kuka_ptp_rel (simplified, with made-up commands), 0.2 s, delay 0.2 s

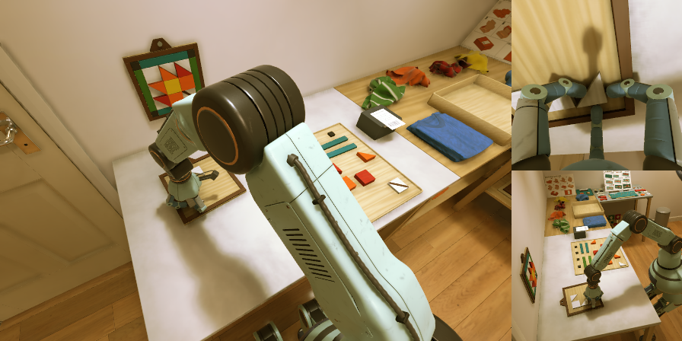R joints -20 38 90 -7 42 -119, 498 190 14, 2 -1 -100, -81 58 -3, 32, tips 0 -25 132, 21 12 132, -21 12 132. Torso joints 221. Base. Camera 45 177 664, 58 -27 -77, -43 -90 0

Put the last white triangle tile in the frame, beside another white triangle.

PTP_REL {A1 0.79, A2 -4.48, A3 3.54, A4 0.17, A5 0.88, A6 4.37}
GRIP(73.0)
SET_thumb({thumb_x 0.0, thumb_y -7.4, thumb_z 5.4})
SET_index({index_x 2.6, index_y 2.4, index_z 1.7})
SET_middle({middle_x -2.6, middle_y 2.4, middle_z 1.7})
